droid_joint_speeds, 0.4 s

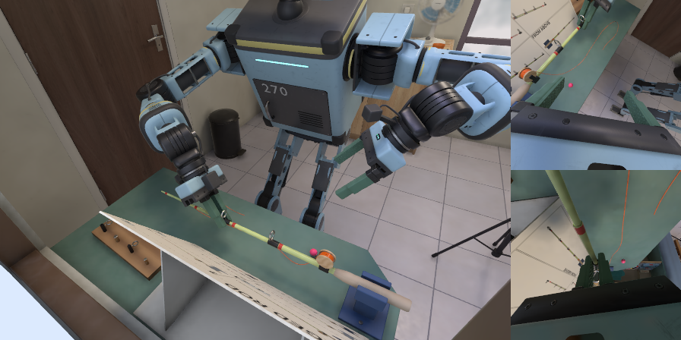R joints 99 17 -78 83 -97 55 143, 570 72 84, 14 62 -77, -98 -5 -21, 10. L joints 98 90 -68 130 -66 56 -35, 402 281 189, 25 -62 -74, -93 -37 -1, 110. Torso joints 398. Base. Camera 874 390 562, -64 -46 -61, -55 84 -5

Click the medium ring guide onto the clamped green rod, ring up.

[0.01, -0.14, -0.01, -0.11, -0.03, 0.00, 0.03, 1.00, -0.01, 0.01, -0.01, -0.02, 0.02, 0.00, -0.04, 0.00, 0.000, 0.000, -0.001, -0.004]
